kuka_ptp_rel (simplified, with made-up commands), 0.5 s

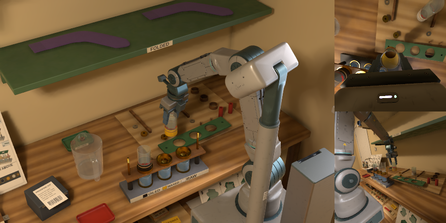R joints -15 10 -5 117 2 41 -5, 504 87 177, 21 5 -98, 24 -97 0, 49. Torso joints 517. Base. Camera -764 872 1328, 68 -41 -60, -53 -85 -1

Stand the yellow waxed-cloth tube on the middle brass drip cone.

PTP_REL {A1 -9.87, A2 -8.13, A3 6.18, A4 5.12, A5 -6.23, A6 3.31, A7 20.54}
GRIP(44.3)
